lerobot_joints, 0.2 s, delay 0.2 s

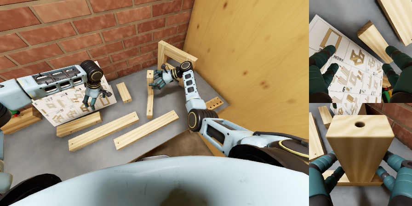R joints 35 -5 11 59 51 -89 3, 588 -59 929, 15 86 -48, 99 -17 1, 56, tips 19 -37 130, 19 36 131, -19 36 131, -19 -37 131. L joints 83 44 -102 91 73 -90 25, 490 283 925, -4 35 -94, -90 39 18, 84, tips 18 50 131, 19 -50 131, -19 -50 131, -19 50 131. Torso joints 765. Base. Camera 119 -8 1450, 51 -7 -86, -13 -99 0
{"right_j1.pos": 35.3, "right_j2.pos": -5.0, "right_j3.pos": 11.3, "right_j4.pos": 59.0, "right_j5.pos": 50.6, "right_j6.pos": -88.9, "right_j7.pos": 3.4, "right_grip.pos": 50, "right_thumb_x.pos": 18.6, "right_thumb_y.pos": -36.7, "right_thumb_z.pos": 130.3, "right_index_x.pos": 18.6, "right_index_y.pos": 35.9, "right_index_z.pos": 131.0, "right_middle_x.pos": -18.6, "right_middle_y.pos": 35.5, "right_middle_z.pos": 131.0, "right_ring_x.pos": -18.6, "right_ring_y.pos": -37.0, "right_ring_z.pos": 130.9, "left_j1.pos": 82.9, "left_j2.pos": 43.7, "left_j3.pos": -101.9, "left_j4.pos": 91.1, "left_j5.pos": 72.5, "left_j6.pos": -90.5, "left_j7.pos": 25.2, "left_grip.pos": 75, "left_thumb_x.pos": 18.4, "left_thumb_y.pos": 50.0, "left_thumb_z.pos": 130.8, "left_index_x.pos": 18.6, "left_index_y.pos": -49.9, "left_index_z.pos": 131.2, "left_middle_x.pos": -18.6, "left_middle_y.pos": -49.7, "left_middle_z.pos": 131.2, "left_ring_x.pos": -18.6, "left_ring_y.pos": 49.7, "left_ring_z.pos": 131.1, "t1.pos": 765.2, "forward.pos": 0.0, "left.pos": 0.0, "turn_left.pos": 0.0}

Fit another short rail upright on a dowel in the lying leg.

{"right_j1.pos": 35.2, "right_j2.pos": -5.2, "right_j3.pos": 11.1, "right_j4.pos": 59.5, "right_j5.pos": 50.2, "right_j6.pos": -89.1, "right_j7.pos": 4.1, "right_grip.pos": 52, "right_thumb_x.pos": 18.7, "right_thumb_y.pos": -39.1, "right_thumb_z.pos": 130.4, "right_index_x.pos": 18.6, "right_index_y.pos": 38.1, "right_index_z.pos": 131.1, "right_middle_x.pos": -18.6, "right_middle_y.pos": 37.8, "right_middle_z.pos": 131.0, "right_ring_x.pos": -18.6, "right_ring_y.pos": -39.3, "right_ring_z.pos": 130.9, "left_j1.pos": 83.0, "left_j2.pos": 43.7, "left_j3.pos": -101.8, "left_j4.pos": 91.1, "left_j5.pos": 72.6, "left_j6.pos": -90.5, "left_j7.pos": 25.1, "left_grip.pos": 75, "left_thumb_x.pos": 18.4, "left_thumb_y.pos": 50.5, "left_thumb_z.pos": 130.8, "left_index_x.pos": 18.6, "left_index_y.pos": -50.3, "left_index_z.pos": 131.1, "left_middle_x.pos": -18.6, "left_middle_y.pos": -50.0, "left_middle_z.pos": 131.2, "left_ring_x.pos": -18.6, "left_ring_y.pos": 49.6, "left_ring_z.pos": 131.0, "t1.pos": 764.5, "forward.pos": 0.2, "left.pos": -0.1, "turn_left.pos": 0.0}
